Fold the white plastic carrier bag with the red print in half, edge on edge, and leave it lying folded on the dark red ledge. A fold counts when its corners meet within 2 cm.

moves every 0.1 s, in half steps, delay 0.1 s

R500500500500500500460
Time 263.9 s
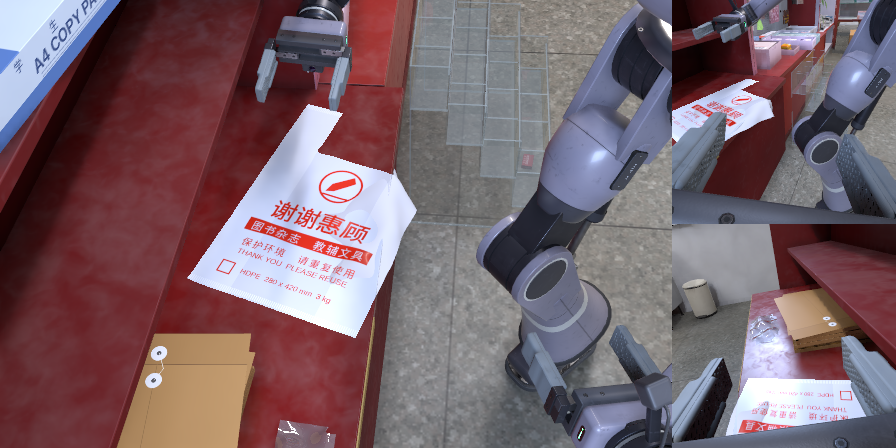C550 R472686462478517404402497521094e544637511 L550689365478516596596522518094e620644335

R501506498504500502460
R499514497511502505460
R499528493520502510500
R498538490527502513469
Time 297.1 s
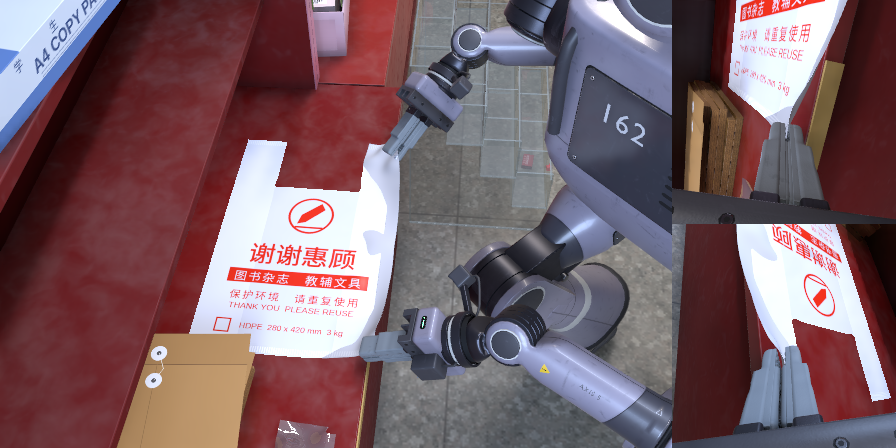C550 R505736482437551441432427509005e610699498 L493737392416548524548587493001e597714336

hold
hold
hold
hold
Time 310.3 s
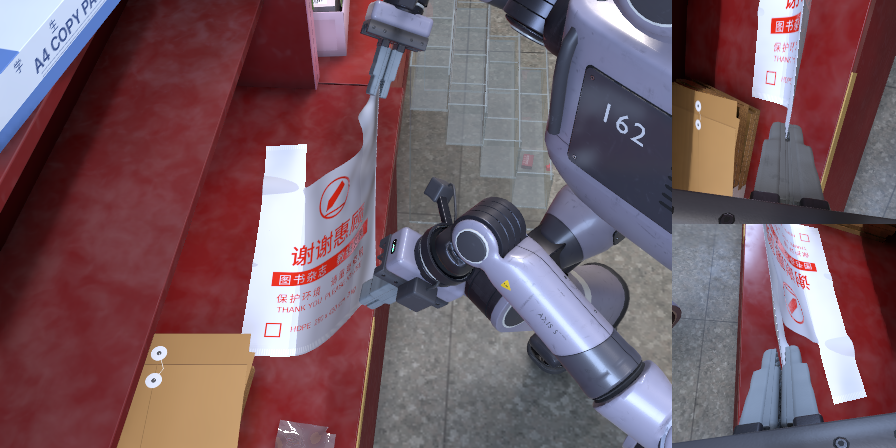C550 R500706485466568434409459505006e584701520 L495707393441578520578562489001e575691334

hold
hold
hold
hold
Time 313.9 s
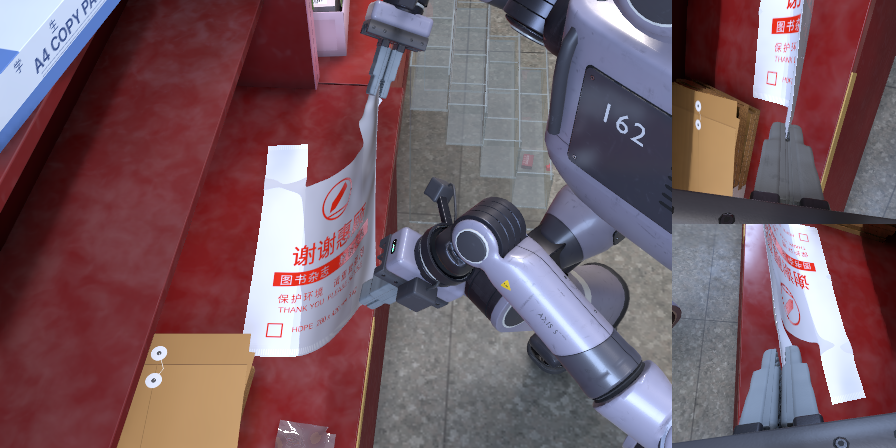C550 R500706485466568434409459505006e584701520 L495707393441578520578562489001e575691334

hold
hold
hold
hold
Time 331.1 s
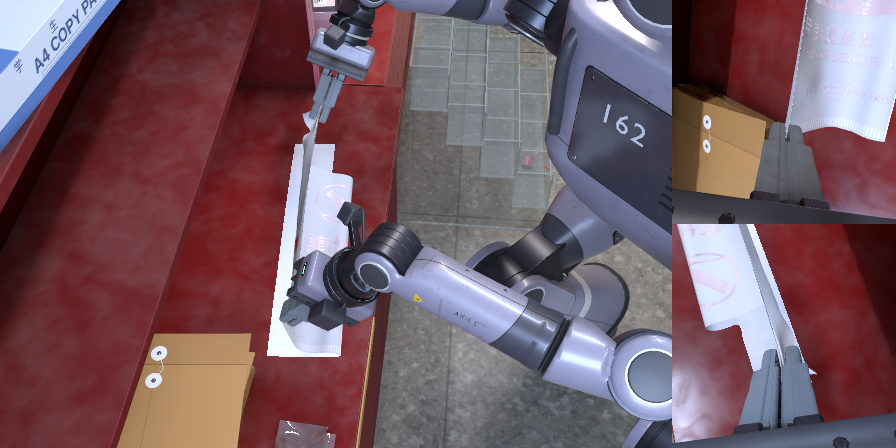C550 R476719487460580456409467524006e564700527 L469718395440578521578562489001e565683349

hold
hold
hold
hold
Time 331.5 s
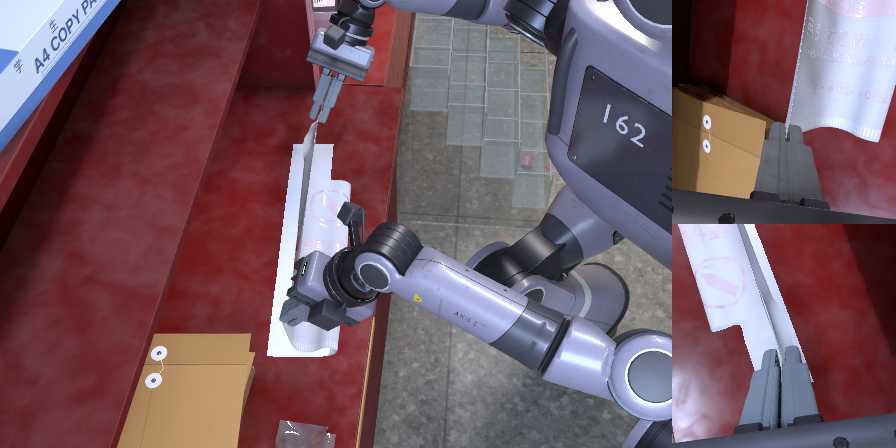C550 R476719487460580456409468524006e564700527 L469718395440578521578562489001e565683349

hold
hold
hold
hold
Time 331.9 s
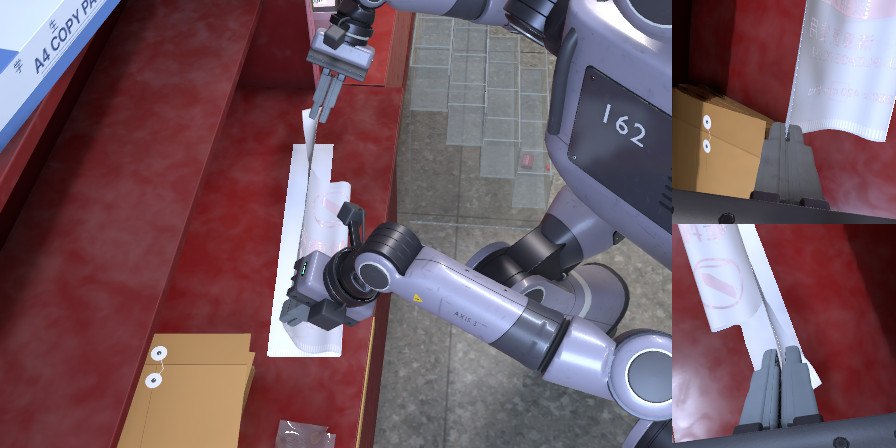C550 R476719487460580456409468524006e564700527 L469718395440578521578562489001e565683349

R506492501498498499500 L505494498
R512486499496496498500 L512486499499500497500
R517480497496494498500 L517480497500500496500
R520480496496494498500 L517478497499500493500
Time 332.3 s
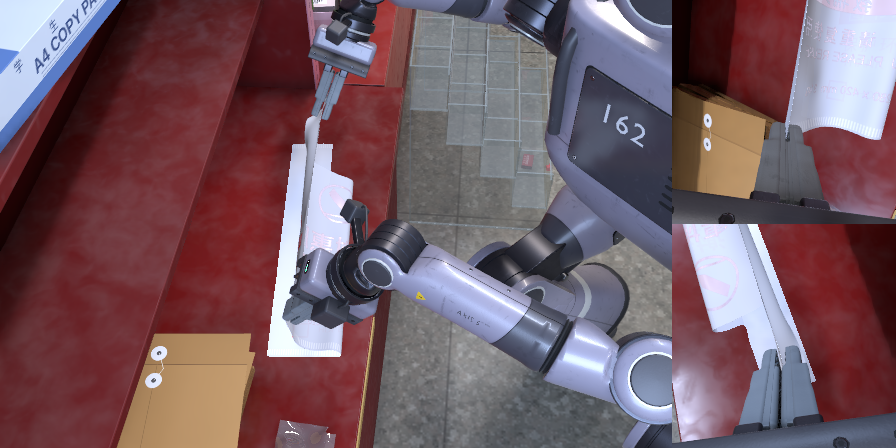C550 R478716487462580453408469523006e565700527 L471715395442579520579561489001e565683348

R520478496495494497500 L517480497499500493500
R519478498495494497500 L519480498499500493500
R519476498495494497500 L520480496499500493500
R520476496496494498500 L519478498499500493500
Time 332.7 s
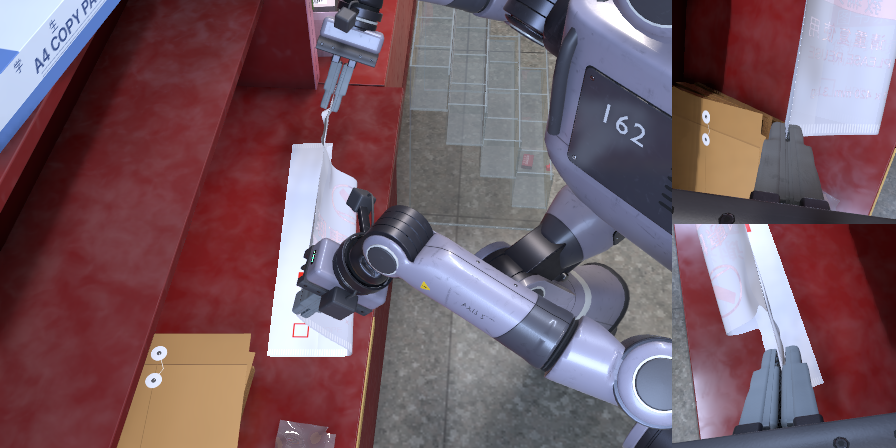C550 R482712486465578449406471520006e566699528 L475711394446582520581557489001e565681346

R520478496495494497500 L517478497499500493500
R518478496495494497500 L519478498499500493500
R519478498495494497500 L519478498499500493500
R519478498496494498500 L519478498499500493500
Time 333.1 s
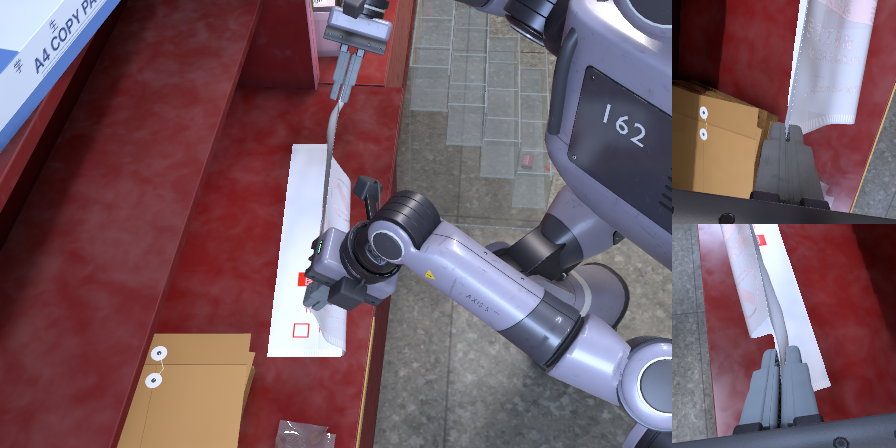C550 R486708486468577445405473517006e567699528 L478707394449584520584553489001e565679345

R520478496495494497500 L519478498499500493500
R520480496495494497500 L521480497499500493500
R524484496495494497500 L523486498499500493500
R527492496496494498500 L524494496
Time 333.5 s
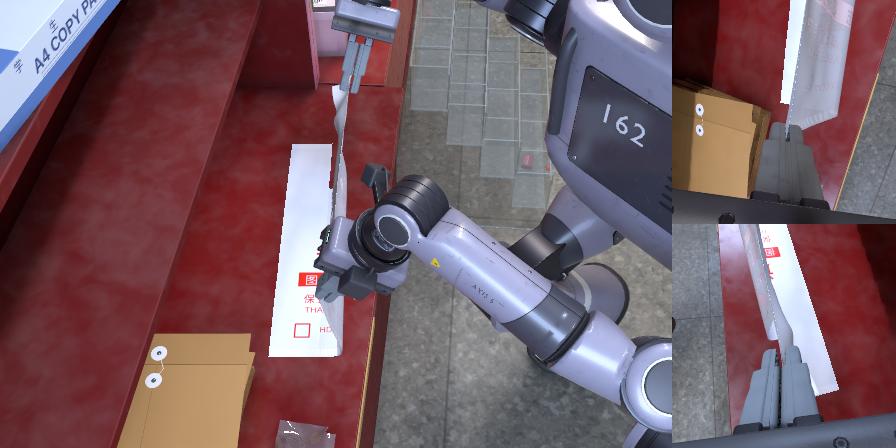C550 R490703485472576441404475514006e567698528 L483703393453586519586549488001e565677343

R526500497 L526502497499500497500
R524508496498498499500 L526510497
R526514497498498499500 L525516499
R523516498 L523518498e513512482
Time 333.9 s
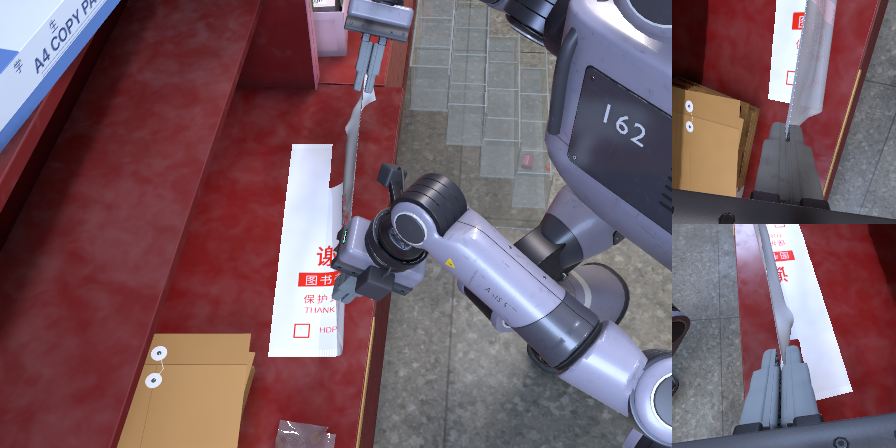C550 R496704484474575439404476512006e573700526 L488704392455587519587548488001e567680340

R521520497498498499500 L521518497
R517522497497498501500 L519522498
R509524500 L511526501
R502524501 L504526500
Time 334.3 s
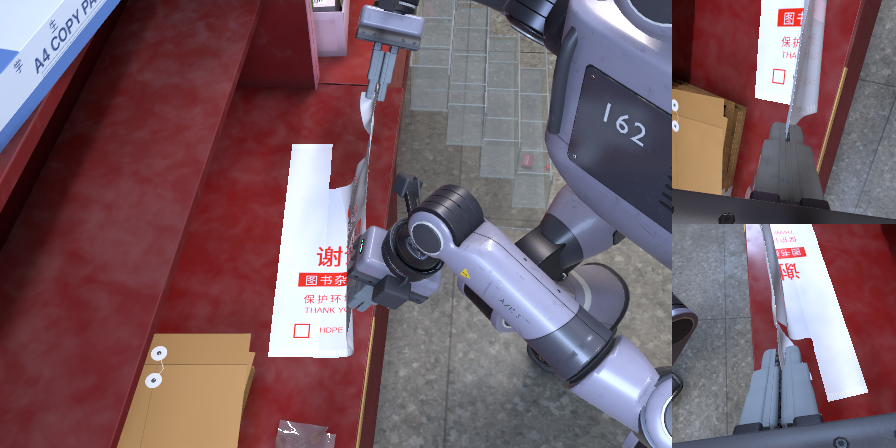C550 R500708484474574438404476511006e578701523 L492708392455587518587548488001e570683337

R496524500 L498522499
R496518500 L496518498
R496510500 L497510501
hold
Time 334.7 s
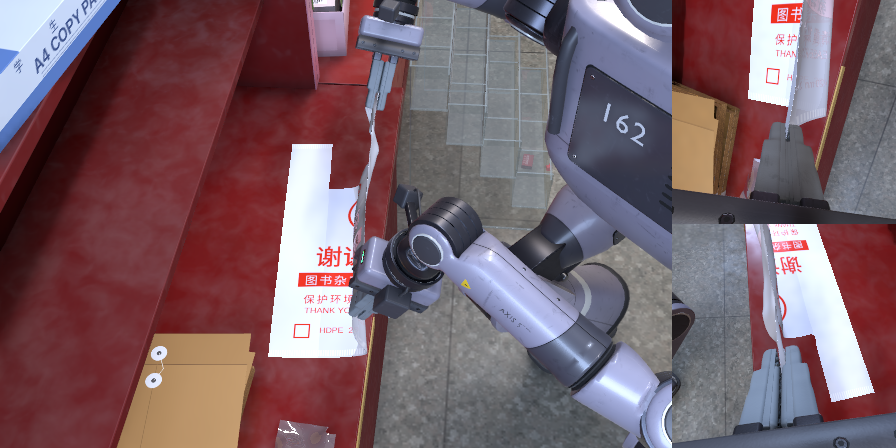C550 R499712484474574438404476511006e579702522 L492712392455587519587548488001e570685337

hold
L500500500
hold
hold
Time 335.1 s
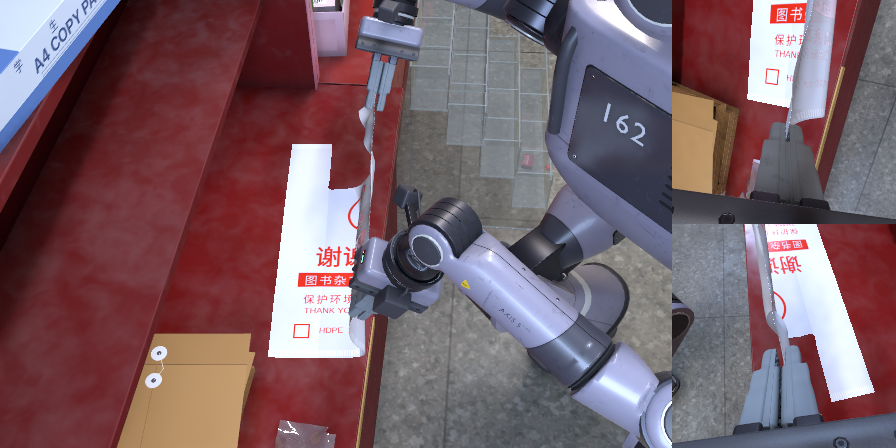C550 R499712484474574438404476511006e579702522 L492712392455587519587548488001e570685337

hold
hold
hold
hold
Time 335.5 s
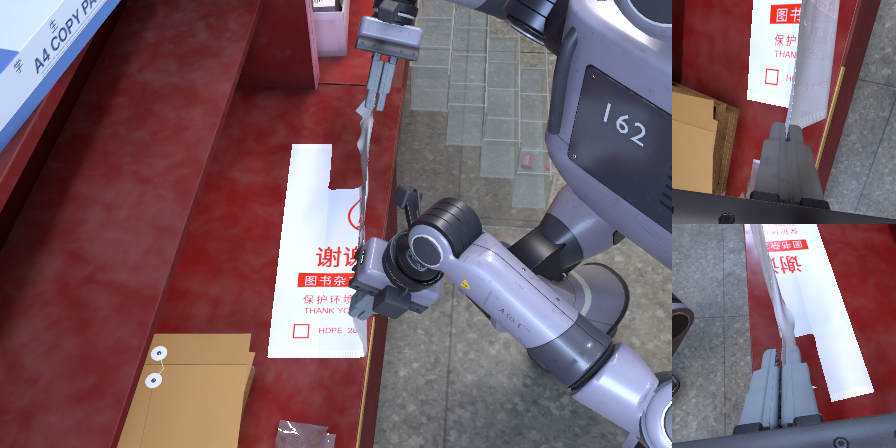C550 R499712484474574438404476511006e579702522 L492712392455587519587548488001e570685337

hold
hold
hold
hold
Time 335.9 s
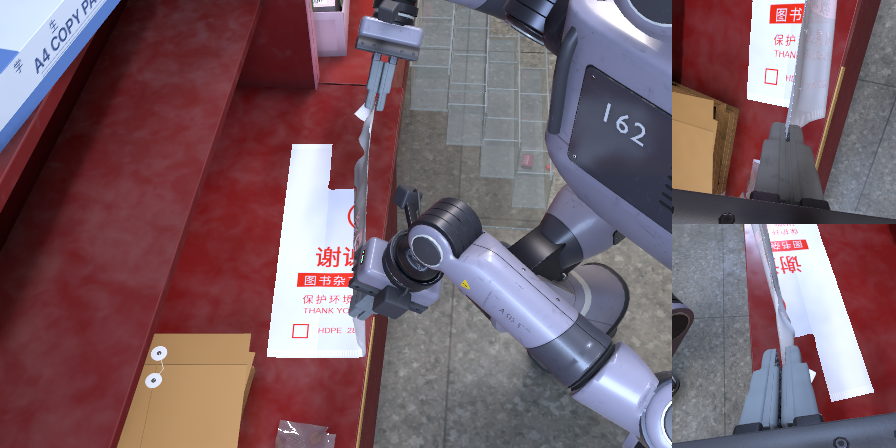C550 R499712484474574438404476511006e579702522 L492712392455587519587548488001e570685337

hold
hold
hold
hold
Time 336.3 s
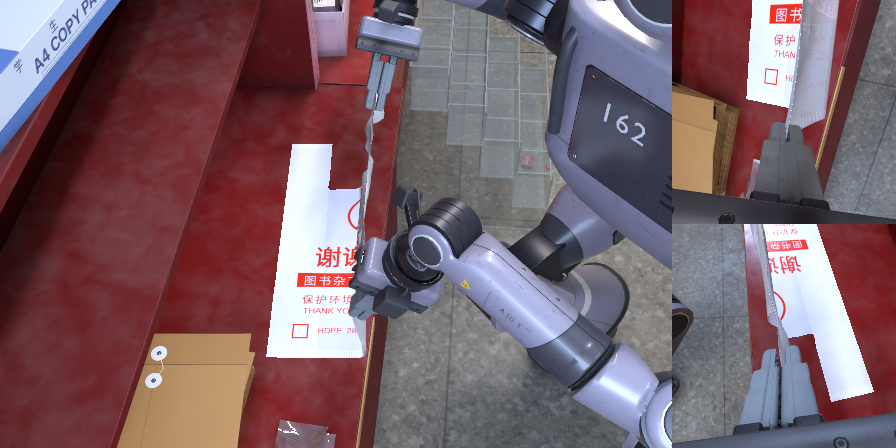C550 R499712484474574438404476511006e579702522 L492712392455587519587548488001e570685337

hold
hold
hold
hold
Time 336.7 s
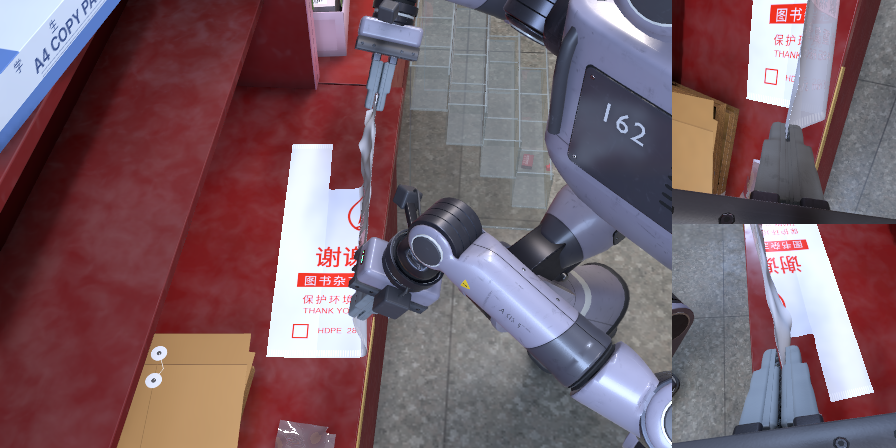C550 R499712484474574438404476511006e579702522 L492712392455587519587548488001e570685337

hold
hold
hold
hold
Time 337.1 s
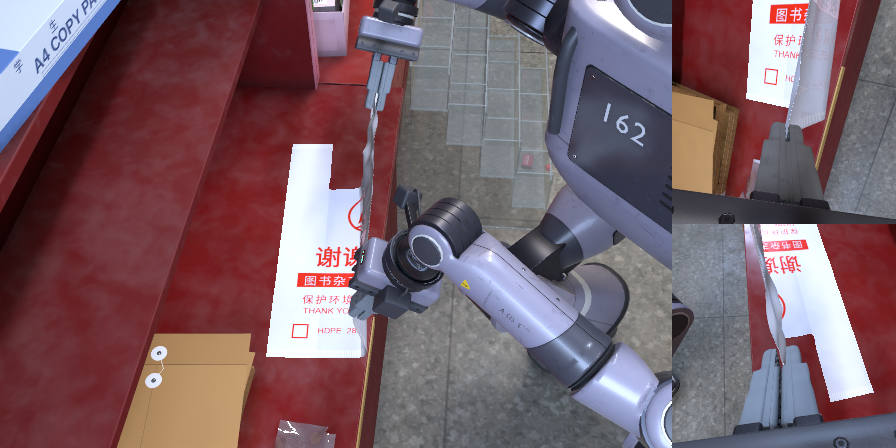C550 R499712484474574438404476511006e579702522 L492712392455587519587548488001e570685337

hold
R497504501 L498504499
R496506500503500499500 L496506500
R493510501 L495510502
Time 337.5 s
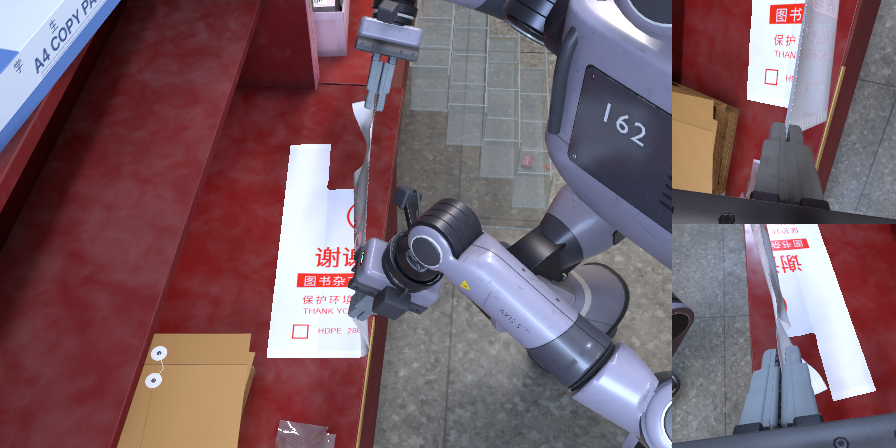C550 R499713484475574438404476511006e578702522 L491713392455587519587548488001e570685338

R493510501 L493510501
R490512502500502500500 L493512501
R490510502 L493512501
R490512502 L493512501
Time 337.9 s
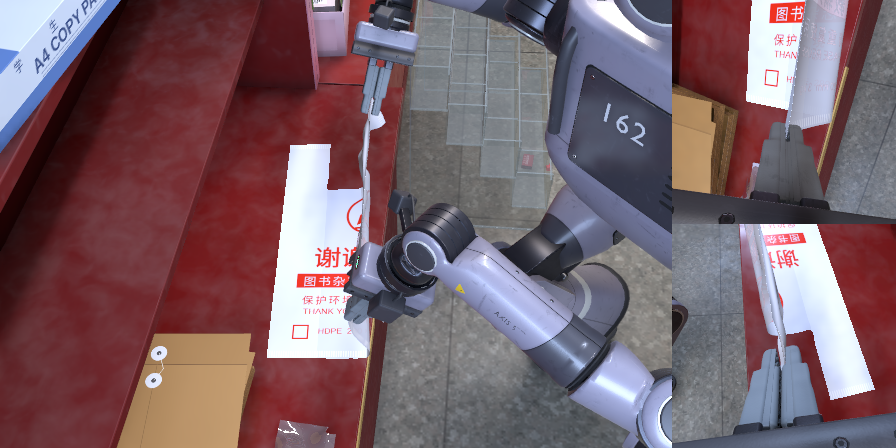C550 R497715484474575439404476512006e578703522 L490715392455587519587548488001e570685339

R491512500503500499500 L491512500
R489510499 L491512500
R490510502 L493510501501500503500
R490512502500502500500 L493510501
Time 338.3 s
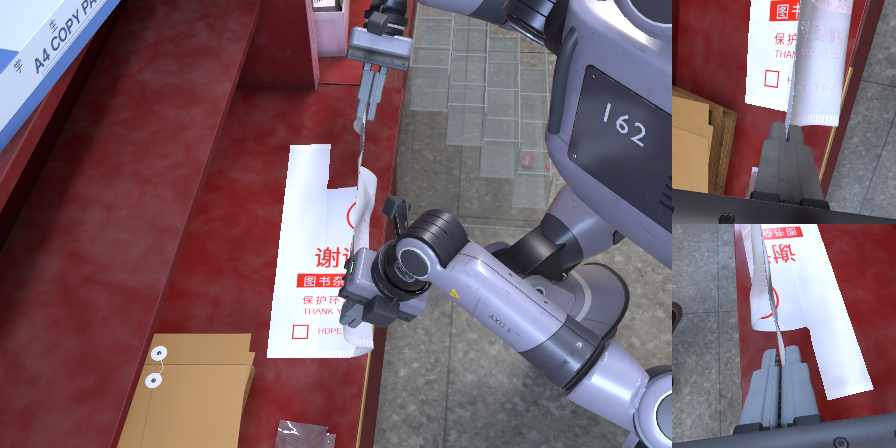C550 R495718484474576440404476511006e576703522 L488717393454587519587548488001e570686340

R491512500 L491512500
R490510502502502501500 L491512500
R490510502502502501500 L490510502
R490512502503502499500 L491510500501500503500
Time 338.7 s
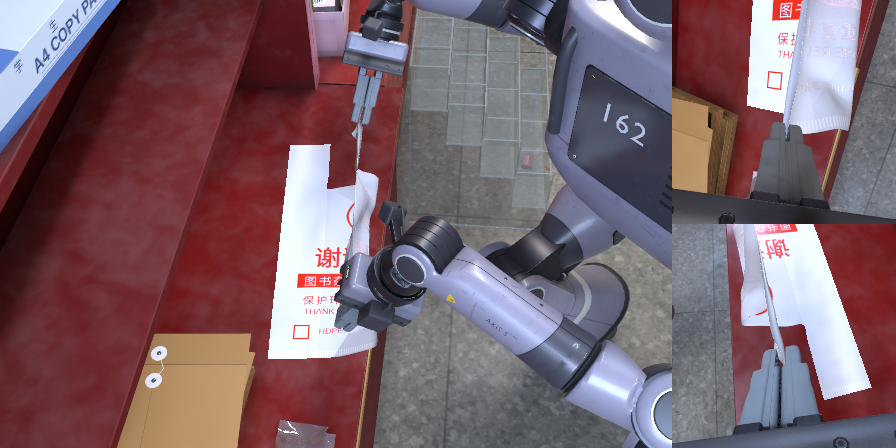C550 R493720485473576441404476513006e575704522 L486720393454587519587549488001e570687341

R488512501503502499500 L491510500
R488510501502504501500 L491512500
R490510502502504501500 L490510502499500502500
R490510502 L491510500
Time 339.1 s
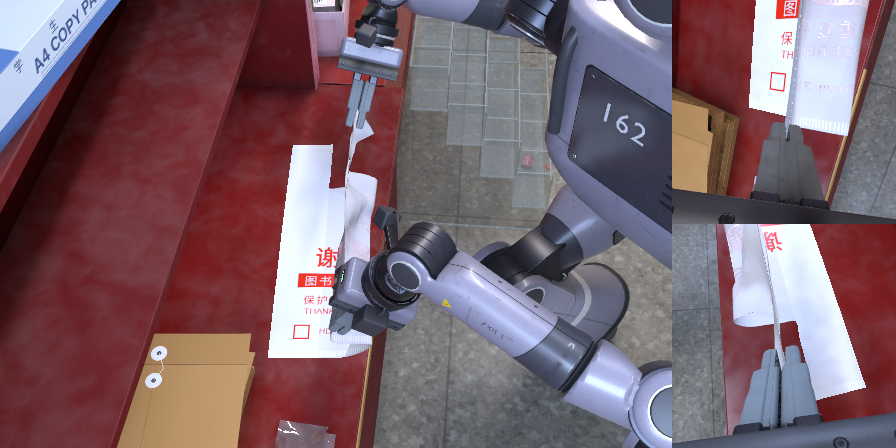C550 R490722485472577442404476514006e574704522 L484722393453586519586550488001e570688342

R488510501502502501500 L491510500501500503500
R488510501502502501500 L488510501
R490510502502502501500 L488510501499500502500
R489512504502504501500 L490510502499500502500
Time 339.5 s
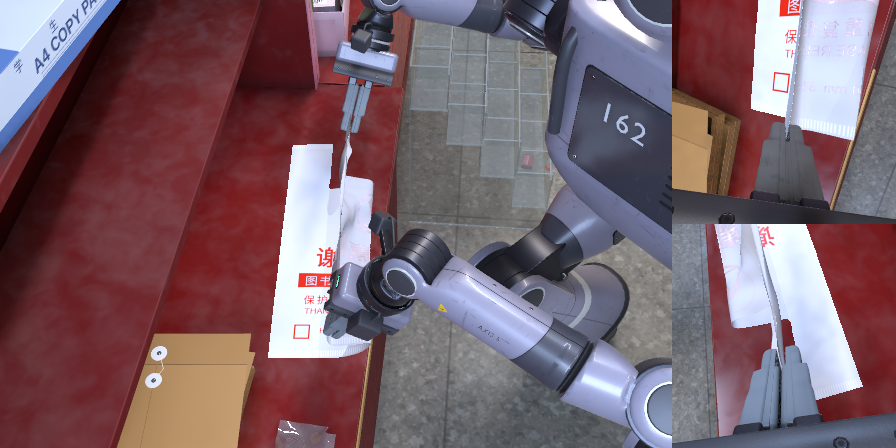C550 R488724485471577444404475515006e573705522 L482724393452585519585551488001e569688344

R490512502503504499500 L491510500501500503500
R488510501503502499500 L491510500501500503500
R488510501504502502500 L491510500
R488510501 L490510502499500502500
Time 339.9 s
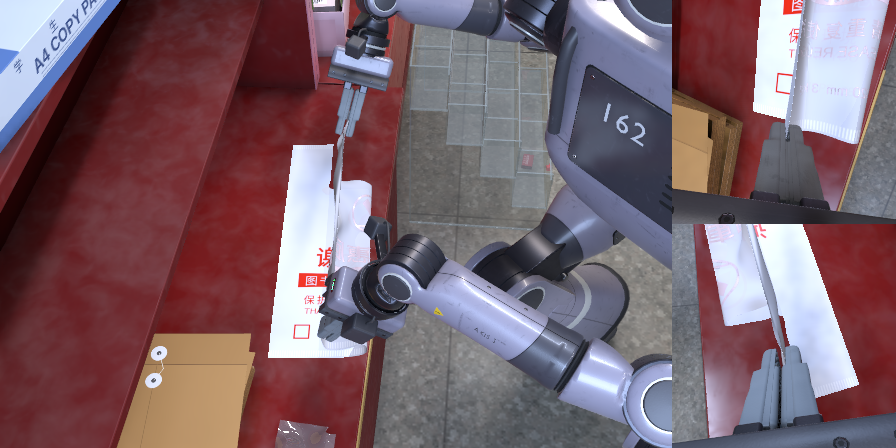C550 R486726485470578445405475517006e572705522 L480726393450584520584552488001e569689345

R490510502502504501500 L490510502501500503500
R490510502503504499500 L491510500501500503500
R490510502503504499500 L489510499
R488510501502502501500 L488510501499500502500
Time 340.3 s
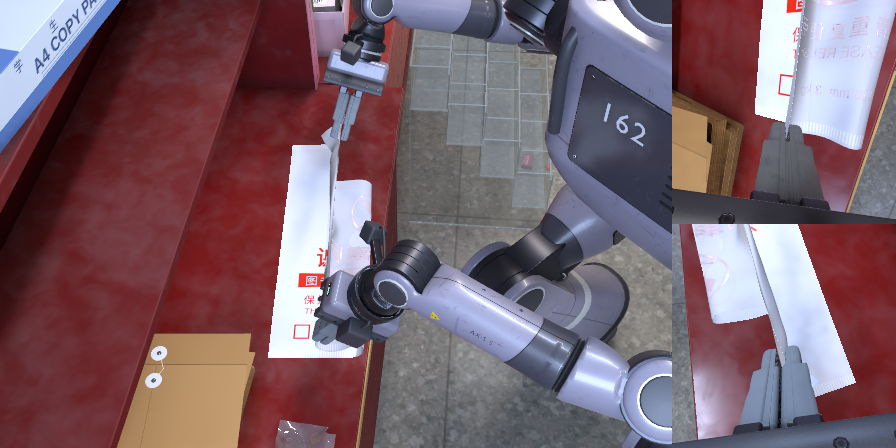C550 R484729486468579448405474519006e570706521 L478728393449584520584554489001e569689346

R487512503504504502500 L490510502501500503500
R488512501 L491510500500500504500
R490510502502504501500 L489510499
R490510502502504501500 L488510501
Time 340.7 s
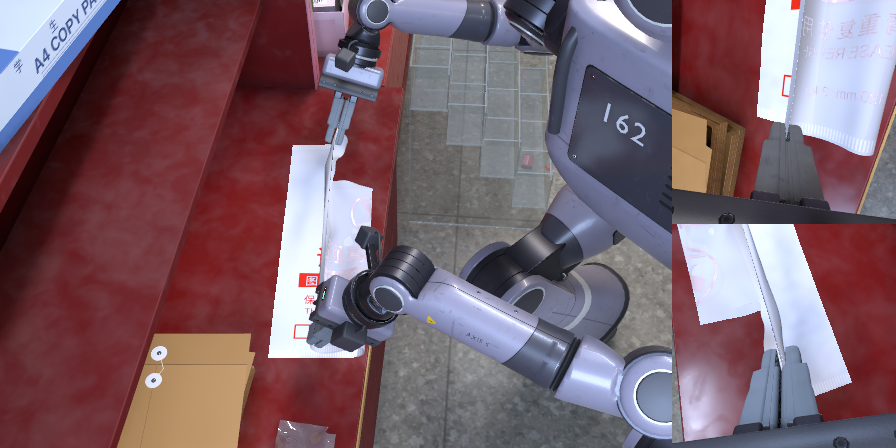C550 R481731486467580450406474520006e569706521 L476730394447583520582556488001e569690348

R490510502 L491510500501500503500
R490510502504502500500 L491508500
R490508502 L492508498
R493506501502504501500 L493506501499500502500
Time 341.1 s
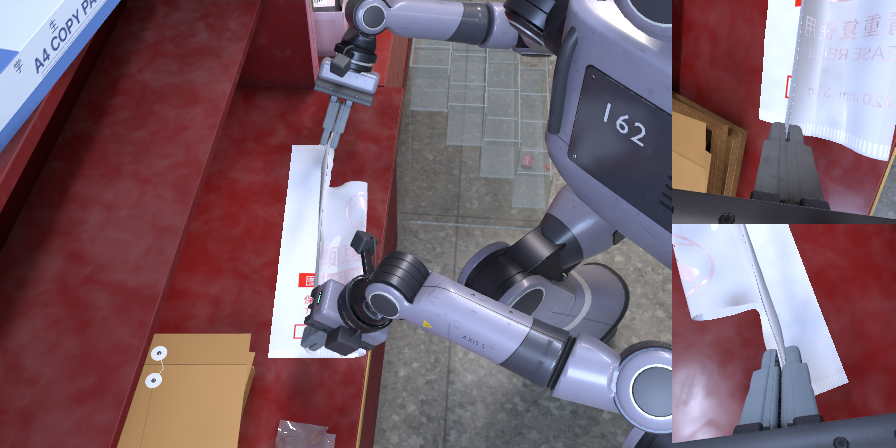C550 R479733486466581452406473521006e567707521 L474732394446582520582556489001e568690350

R495506502 L496504500
hold
hold
hold
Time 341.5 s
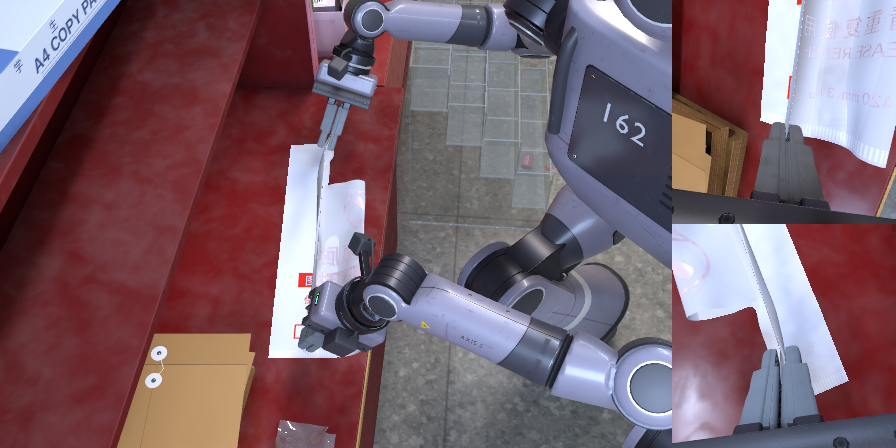C550 R479734486465581452406473522006e567707521 L473733394446581520581557488001e568690350

hold
hold
hold
hold
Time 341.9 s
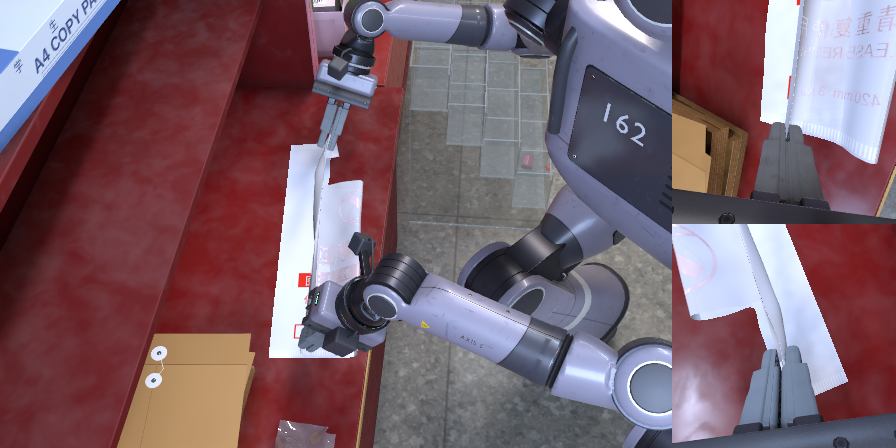C550 R479734486465581452406472522006e568707521 L473733394446581520581557488001e568690350

hold
hold
hold
hold
